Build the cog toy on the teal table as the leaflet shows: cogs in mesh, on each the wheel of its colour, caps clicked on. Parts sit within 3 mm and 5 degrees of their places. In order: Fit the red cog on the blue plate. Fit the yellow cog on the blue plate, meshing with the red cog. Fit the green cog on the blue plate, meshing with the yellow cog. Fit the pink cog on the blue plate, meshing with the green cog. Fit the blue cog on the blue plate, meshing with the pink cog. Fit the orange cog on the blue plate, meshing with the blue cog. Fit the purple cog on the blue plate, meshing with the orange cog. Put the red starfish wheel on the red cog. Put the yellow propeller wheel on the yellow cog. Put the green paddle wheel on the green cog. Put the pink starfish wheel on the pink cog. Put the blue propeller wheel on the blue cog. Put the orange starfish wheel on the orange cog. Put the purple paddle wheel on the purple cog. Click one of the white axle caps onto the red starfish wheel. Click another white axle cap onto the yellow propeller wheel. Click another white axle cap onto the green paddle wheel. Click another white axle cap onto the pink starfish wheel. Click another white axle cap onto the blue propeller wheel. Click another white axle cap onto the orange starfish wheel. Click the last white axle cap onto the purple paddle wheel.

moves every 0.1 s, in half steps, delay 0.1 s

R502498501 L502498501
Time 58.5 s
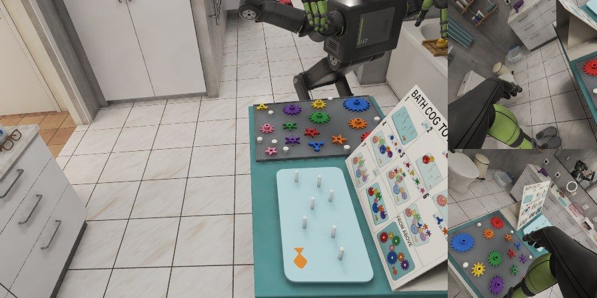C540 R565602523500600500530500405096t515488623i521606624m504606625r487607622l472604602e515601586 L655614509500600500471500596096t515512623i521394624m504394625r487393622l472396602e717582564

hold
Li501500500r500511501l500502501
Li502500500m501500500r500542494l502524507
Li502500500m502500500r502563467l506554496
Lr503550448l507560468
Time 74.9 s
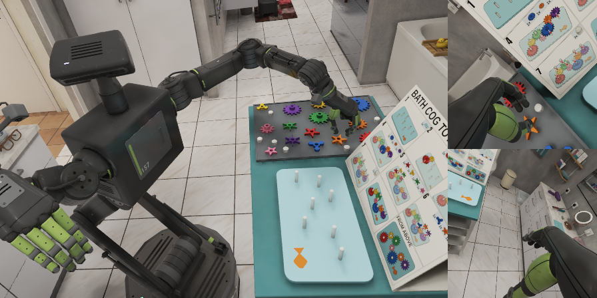C540 R421602324500600500589500454096t515488623i521606624m504606625r487607622l472604602e341601333 L576666453500600500403500525028t515474624i524431625m506431625r490460566l478461559e510624523

L579514509500494500500t500507500i500494500
L591516511501494498500
L585518511500494497500
L569516509
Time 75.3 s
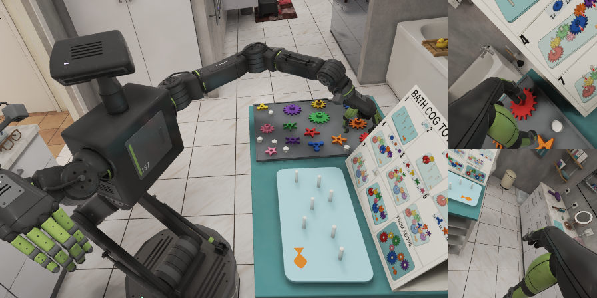C540 R421602324500600500589500454096t515488623i521606624m504606625r487607622l472604602e341601333 L592669455499600500402499522058t515490624i524417625m506417625r490460566l478461560e514625515

L545514508501496498500
L525512504
L510506503
L502500501498500499500
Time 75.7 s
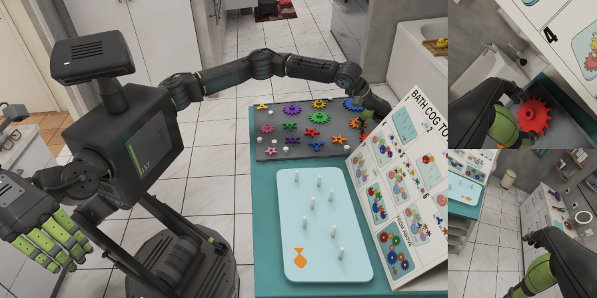C540 R421602324500600500589500454096t515488623i521606624m504606625r487607622l472604602e341601333 L603673457499600500402499519058t515490624i524417625m506416625r490460566l478461560e518627507

hold
hold
L500512500t500493500i500506500m500506500
L499522502t500487500i500512500m500512500e498500503
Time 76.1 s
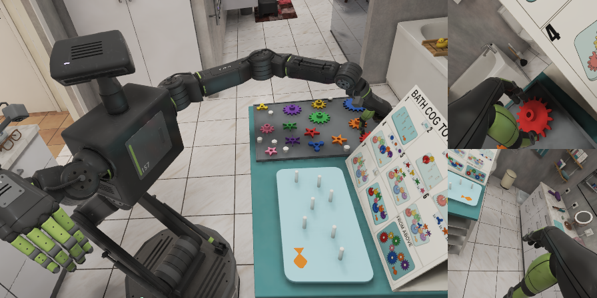C540 R421602324500600500589500454096t515488623i521606624m504606625r487607622l472604602e341601333 L603673457500600500402500519058t515490624i524417625m506416625r490460566l478461560e518628507

L499520502t500488500i500512500m500512500e498498503
L499508502t500489500i500512500m500512500e499500502
L498502499t500491500i500512500m500512500e499502502
Lt500491500i500505500m500505500e499504502
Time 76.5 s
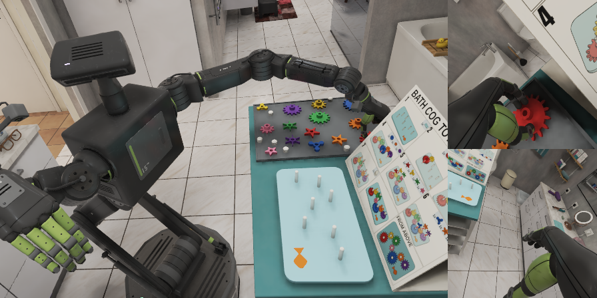C540 R421602324500600500589500454096t515488623i521606624m504606625r487607622l472604602e341601334 L603677457500600500402500519031t515477624i524431625m506430625r490460566l478461560e517628507

Lt500497500i500505500m500505500
L499498502t500497500m500503500
L499488502t500498499i500502499m500502499
L497476500t501490497i499504498m500503498r500500498l501500498
